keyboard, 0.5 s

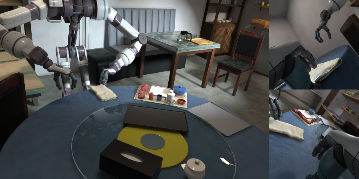R -372 654 1332, 15 99 2, 98 -15 16, 57, tips 22 19 153, 30 96 155, 6 96 155. L -177 771 1667, -15 69 -71, 15 72 67, 46, tips 21 -25 153, 29 -91 155, 6 -91 154. Base. Camera 794, 4 43 90, 100 -9 0

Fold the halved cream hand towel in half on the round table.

L> r3 w1 x2 thumb 0 -2 0 index 0 2 0
